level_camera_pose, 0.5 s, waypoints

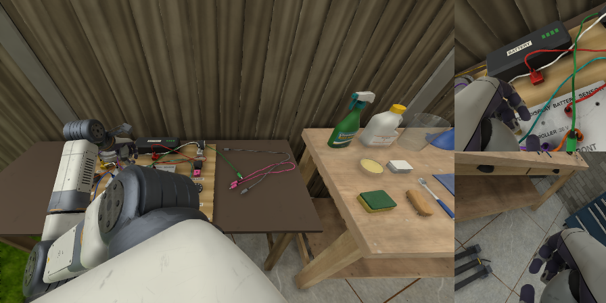R 538 355 -304, 0 100 -1, 85 0 52, 6, tips 18 32 106, 18 62 108, 7 44 74, -10 40 66, -22 39 59. L -364 506 473, 20 97 -15, 15 -18 -97, 9, tips 17 -30 106, 18 -64 108, 7 -43 74, -10 -40 66, -22 -39 60. Base. Head 58 43. Camera 1448, 0 69 73, 100 0 0
R635589174500600499585500552006t500500500i500500500m500500500r500500500l500500500 L409627368520597485515482403009t500500500i500500500m500500500r500500500l500500500 B500500500 E500500

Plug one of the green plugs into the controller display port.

R635589174500600500585500552007 L412630361496596472562480424009t500500501l500499500 E499500
